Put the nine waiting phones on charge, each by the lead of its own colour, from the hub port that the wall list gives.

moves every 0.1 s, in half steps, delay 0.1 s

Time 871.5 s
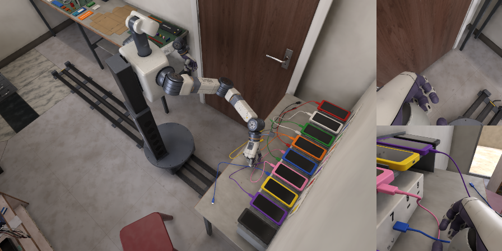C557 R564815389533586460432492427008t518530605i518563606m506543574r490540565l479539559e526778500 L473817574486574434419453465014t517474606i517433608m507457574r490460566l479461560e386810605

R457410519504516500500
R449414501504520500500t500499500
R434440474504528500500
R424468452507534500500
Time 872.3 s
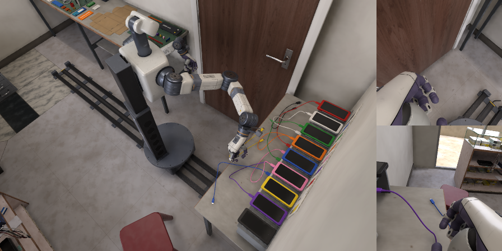C557 R538794382519588457411497455013t517527607i518567608m506543575r490540566l478539560e534765495 L473817574486574434419453465014t517474606i517433608m507457574r490460566l479461560e386810605

R421504429507534500500e517492406
R421504429507534500500e511492400
R421504429507536500500e505490395
R423510428507536500500e498490395
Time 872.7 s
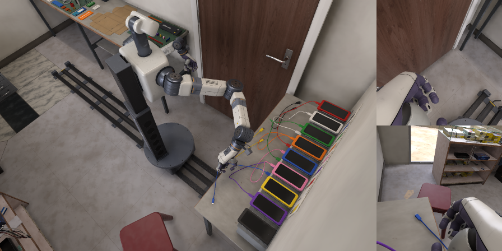C557 R521795367508591459402499479013t517527607i518567608m506543575r490540566l478539560e538763476 L473817574486574434419453465014t517474606i517433608m507457574r490460566l479461560e386810605

R435530433505530499500
R448552438504526500500
R472578452503516499500
R492592466500508500500
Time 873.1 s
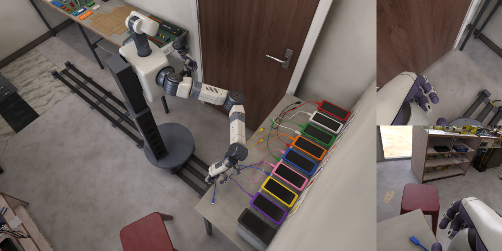C557 R507801353500593462400500501013t517527607i518567608m506543575r490540566l478539560e536762455 L472817574486574434419453465014t517474606i517433608m507457574r490460566l479461560e386810605

R506588478500502500500
R508572486
R504542493
Re501498498
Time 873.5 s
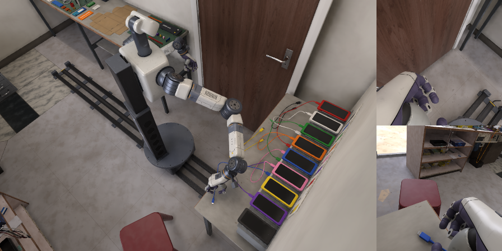C557 R506818348498593463400500505013t517527607i518567608m506543575r490540566l478539560e532768448 L473817574486574434419453465014t517474606i517433608m507457574r490460566l479461560e386810605

R500500500
hold
R498504499
R488524489
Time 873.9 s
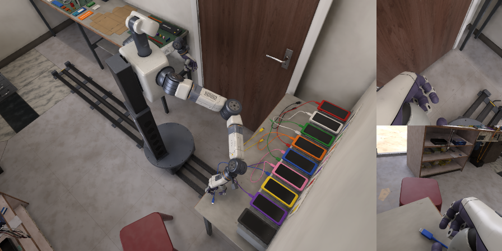C557 R506820347498593463400500505013t517527607i518567608m506543575r490540566l478539560e532768447 L473817574486574434419453465014t517474606i517433608m507457574r490460566l479461560e386810605

R479546481500502500500
R479554481
R486548488500502500500
R494536494
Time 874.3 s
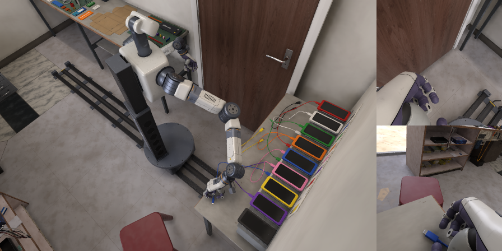C557 R503828344498593463400500506013t517527607i518567608m506543575r490540566l478539560e530771444 L473817574486574434419453465014t517474606i517433608m507457574r490460566l479461560e386810605

R498526499
R499514502
hold
hold
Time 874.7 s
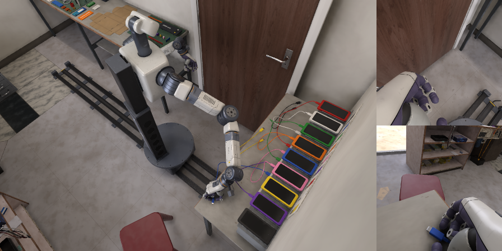C557 R502833344498593462400500506013t517527606i518567608m506543575r490540566l478539560e528774442 L473817574486574434419453465014t517474606i517433608m507457574r490460566l479461560e386810605

hold
Rt500505500i500495500
hold
Ri500495500
Ri501495500
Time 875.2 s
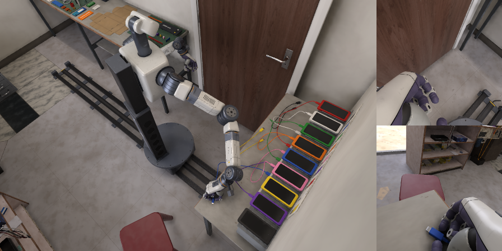C557 R502833344498593462400500506007t518531606i518563608m506543575r490540566l478539560e528774442 L472817574486574434419453465014t517474606i517433608m507457574r490460566l479461560e386810605

hold
Rt499498500i500495500
Rt499497500i500495500
hold
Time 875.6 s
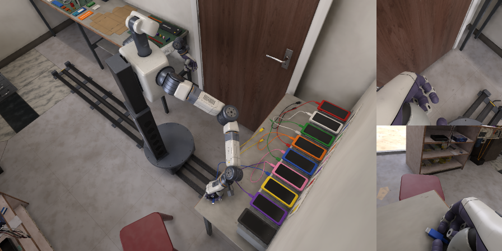C557 R502833344498593462400500506004t518531606i518558608m506543575r490540566l478539560e528774442 L472817574486574434419453465014t517474606i517433608m507457574r490460566l479461560e386810605

Ri501495500
Ri501495500
Rt500501500i500499499l500500499
Rt500505499i500498498m500500497r500500498l501501498
